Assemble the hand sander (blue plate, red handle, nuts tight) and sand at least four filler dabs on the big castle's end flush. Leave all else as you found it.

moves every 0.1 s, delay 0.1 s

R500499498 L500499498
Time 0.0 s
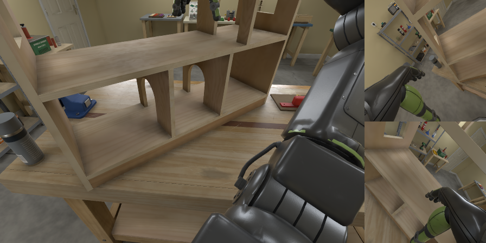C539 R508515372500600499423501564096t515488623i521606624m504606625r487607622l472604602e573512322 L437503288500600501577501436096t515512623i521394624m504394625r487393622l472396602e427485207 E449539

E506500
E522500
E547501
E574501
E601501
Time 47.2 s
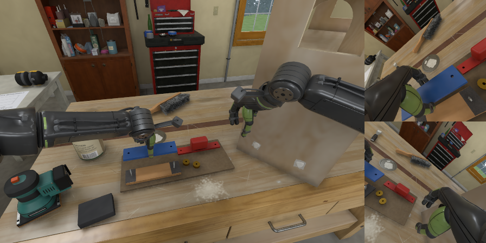C536 R545585359500600500480500598046t515517624i524578625m506577625r490540566l478539560e612553292 L469615366500600500522500402049t515485624i524422626m506422625r490458556l478459551e417543295 E488536

L501500491500501499500
L503502482
L505504474
L505505472500500499500e494497497
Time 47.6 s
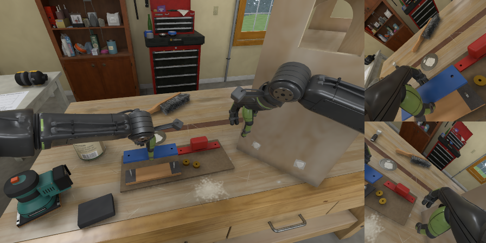C536 R545585359500600500480500598046t515517624i524578625m506577625r490540566l478539560e612553292 L470615362501600500521500402049t515485624i524422626m506422625r490458556l478459551e415543294 E488536

L503505480
L501505490
L500506496
L500508498
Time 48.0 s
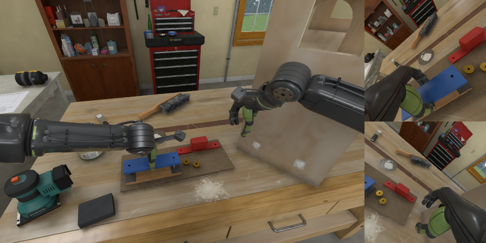C536 R545585359500600500480500598046t515517624i524578625m506577625r490540566l478539560e612553292 L472618354501600500521500402049t515485624i524422626m506422625r490458556l478459551e413543294 E488536

L500510499
L499512499
L499512499
L499513498
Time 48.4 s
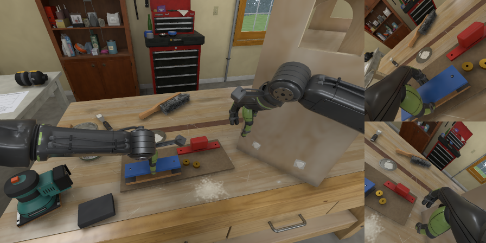C536 R545585359500600500480500598046t515517624i524578625m506577625r490540566l478539560e612553292 L472623354501600500521500402049t515486624i524422626m506422625r490458556l478459551e414546295 E488536

L500511498501501500500
L500507499
hold
hold
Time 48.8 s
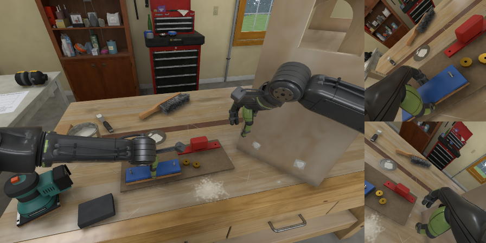C536 R545585359500600500480500598046t515517624i524578625m506577625r490540566l478539560e612553292 L472628354501600500520500402049t515485624i524422626m506422625r490458556l478459551e414549295 E488536

hold
hold
R492505505t500498500i500501500m500501500 L499499499t502483498i499509499m500508498r500499500
R484512512 L499498499t500494500i500503500m500503500r500499500
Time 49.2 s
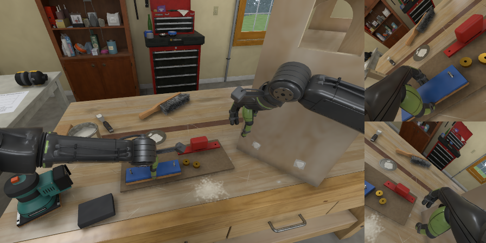C536 R545585360500600500480500598046t515517624i524578625m506577625r490540566l478539560e612553292 L472628354501600501520500402049t515486624i524422626m506422625r490458556l478459551e414549295 E488536

R476520520t500499500 L499492499t500501500i500499500m500499500r500501500e502493500
R470526526500499500500 L498483499t500503500i500497500m500497500r500501500
R467528528 L495473498t500504500i500495500m500495500
R466528528501499500500e468508526 L488466495t500507500i500492500m500492500r500501504l501501504
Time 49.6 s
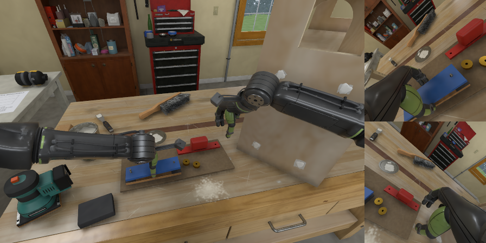C536 R534595370500600499479501598048t515515624i524578625m506578625r490540566l478539560e604555300 L472623354501600501520500402054t515488625i524420626m507420626r490458556l478459551e414546295 E488536

R466528527 L472467489t500505500i500495500m500494500l500501503
R468526526 L456472484t500502500m500497500r500501507l501502506e464481476
R474522521 L447474481499500500500l500501503
R481515515501499500500 L443474479r500500504
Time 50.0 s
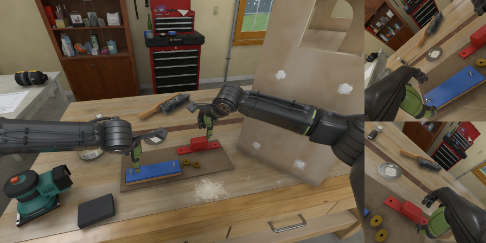C536 R520608382500600499478501598048t515515624i524578625m506578625r490540566l478539560e590559311 L458610349501600501520501402065t515493625i524414626m507413626r490460562l478461556e403538287 E488536

R490507508 L443475479r500500502l500500502e457490458
R497501502501500500500 L443475479r500500502e460493454
L443475479e465495452
L442475479499500501500l501500502
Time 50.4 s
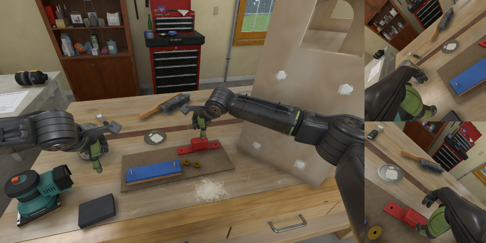C536 R517611385500600500477500597048t515515624i524578625m506578625r490540566l478539560e584561314 L433600341501600501520500402064t515493625i524414626m507413626r490460565l478461558e384533269 E488536

L443474480
L445475481
L456480485
L469486489
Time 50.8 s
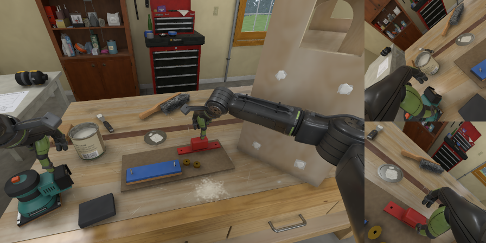C536 R517610386500600500477500597048t515515624i524578625m506578625r490540566l478539560e584562314 L409589333501600500520500402064t515493625i524414626m507413626r490460566l479461560e371535248 E488536

L485493494
hold
hold
hold
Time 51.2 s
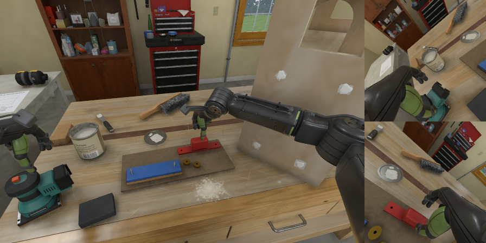C536 R517611386500600500477500597048t515515624i524578625m506578625r490540566l478539560e584562314 L403587331500600500520500402064t515493625i524414626m507413626r490460566l479461560e368537241 E488536

hold
hold
L502498499
R502499499
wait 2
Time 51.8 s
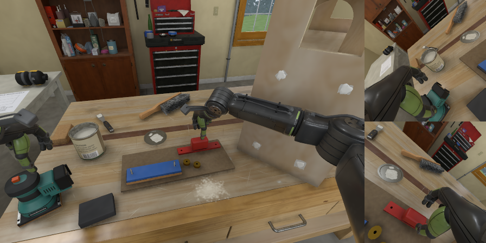C536 R517611386500600500477500597048t515515624i524578625m506578625r490540566l478539560e584562314 L403587331500600500520500402064t515493625i524414626m507413626r490460566l479461560e368537241 E488536

hold
L501499499i500499500m500501499
Lt500504500i498494500m499512496
Lt500511500i495487500m498534479
Lt500517499i494487499m499539462
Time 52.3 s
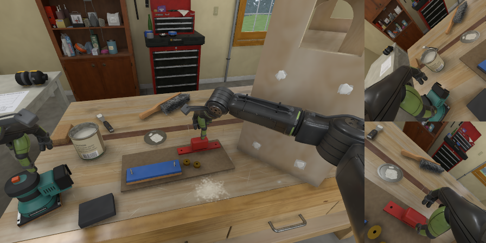C536 R517611386500600500477500597048t515515624i524578625m506578625r490540566l478539560e584562314 L403587331500600500520500402064t515495625i523410626m506421623r490460566l479461560e368537241 E488536

Lt500515498i494487497m501528459
Li496493498
hold
Lm500501494
